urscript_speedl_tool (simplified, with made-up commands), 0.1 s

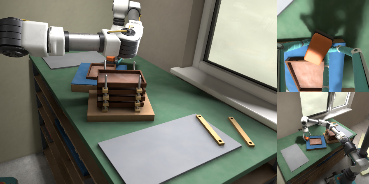R -94 432 1226, -5 100 -5, 86 2 -51, 36, tips 0 -42 199, 6 14 194, -3 15 194. Base. Camera 1290, 4 44 90, 100 -8 0

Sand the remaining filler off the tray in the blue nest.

speedl(in_tool([-0.028, 0.050, -0.002, 0.00, 0.00, 0.00]), a=5)
rq_move(225)
set_thumb([0.000, 0.000, 0.000])
set_index([0.000, 0.000, 0.000])
set_middle([0.000, 0.000, 0.000])
set_base([0.000, 0.000, 0.00])
